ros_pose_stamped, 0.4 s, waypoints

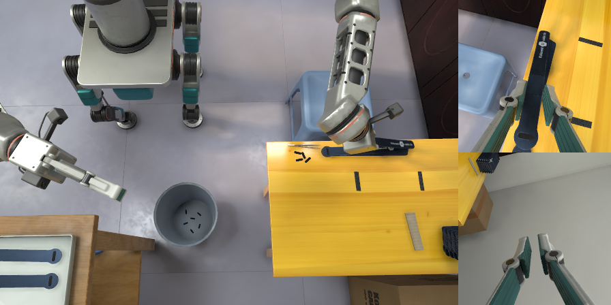R 645 119 886, 42 91 0, 0 0 100, 13. L 482 708 673, -11 57 -82, 99 8 -8, 25. Camera 756 334 1478, -29 0 -96, 2 100 0
right_pose: {position: {x: 0.6452, y: 0.1190, z: 0.8858}, orientation: {x: 0.153, y: 0.691, z: 0.690, w: 0.155}}
right_gripper: {position: 0.0131}
left_pose: {position: {x: 0.4819, y: 0.7077, z: 0.6732}, orientation: {x: -0.655, y: -0.692, z: -0.175, w: 0.248}}
left_gripper: {position: 0.0248}

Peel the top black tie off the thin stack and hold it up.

right_pose: {position: {x: 0.6454, y: 0.1190, z: 0.8853}, orientation: {x: 0.153, y: 0.691, z: 0.689, w: 0.155}}
left_pose: {position: {x: 0.5002, y: 0.7079, z: 0.7766}, orientation: {x: -0.699, y: -0.648, z: -0.191, w: 0.235}}
left_gripper: {position: 0.0213}
